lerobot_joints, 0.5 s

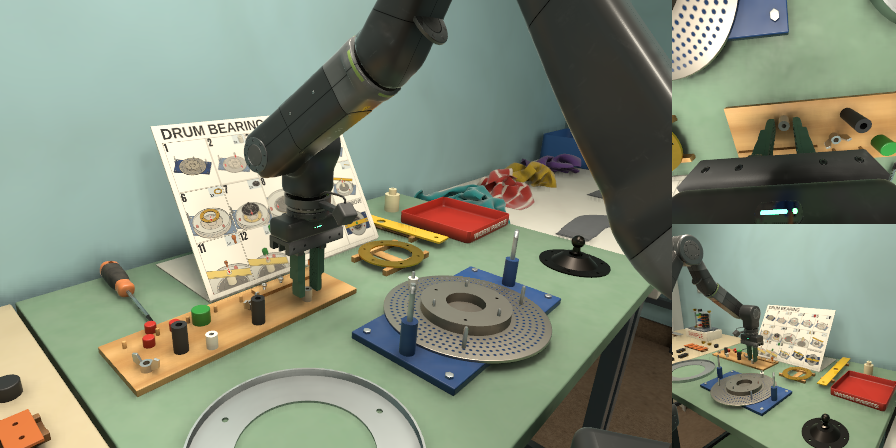R joints 25 49 76 0 54 5, 538 -295 886, 0 1 -100, 50 87 0, 25. Torso joints 464. Base. Camera 320 348 1239, 24 -91 -34, -96 -27 2
{"j1.pos": 25.1, "j2.pos": 49.5, "j3.pos": 76.3, "j4.pos": 0.3, "j5.pos": 54.3, "j6.pos": 4.5, "grip.pos": 22, "t1.pos": 464.4, "forward.pos": 0.0, "left.pos": 0.0, "turn_left.pos": 0.0}

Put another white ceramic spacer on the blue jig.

{"j1.pos": 25.1, "j2.pos": 49.4, "j3.pos": 76.5, "j4.pos": 0.3, "j5.pos": 54.2, "j6.pos": 4.5, "grip.pos": 0, "t1.pos": 464.4, "forward.pos": 0.1, "left.pos": -0.1, "turn_left.pos": 0.0}
